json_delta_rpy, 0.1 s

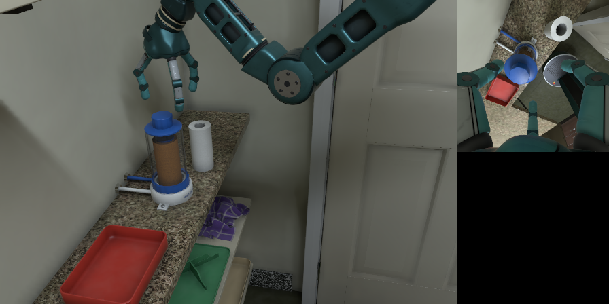R 600 12 255, 1 -1 -100, -95 -30 -1, 108, tips 0 -63 153, 54 31 152, -54 31 152. Base. Camera 60 717 608, 43 -75 -50, -88 -47 -5

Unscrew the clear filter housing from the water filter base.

{"arm": {"position": {"x": 3.3, "y": 11.5, "z": 1.5}, "rotation": {"roll": 0.5, "pitch": -0.1, "yaw": 0.1}}}
